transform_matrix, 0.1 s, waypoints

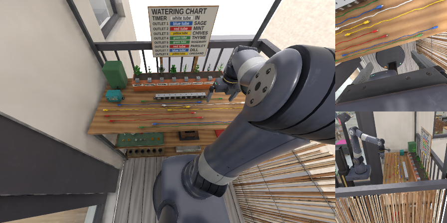R 394 -138 261, 0 0 -100, 0 -100 0, 110. Base. Camera 13 150 697, 58 -3 -81, -4 -100 0
matrix: 1.000 0.000 0.000 0.394 0.000 -1.000 0.000 -0.138 0.000 0.000 -1.000 0.261; gripper: 0.110
base: 0.000 0.000 0.000

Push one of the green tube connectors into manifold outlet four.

matrix: 1.000 0.000 0.000 0.399 0.000 -1.000 0.000 -0.141 0.000 0.000 -1.000 0.256; gripper: 0.070
base: 0.000 0.001 0.000
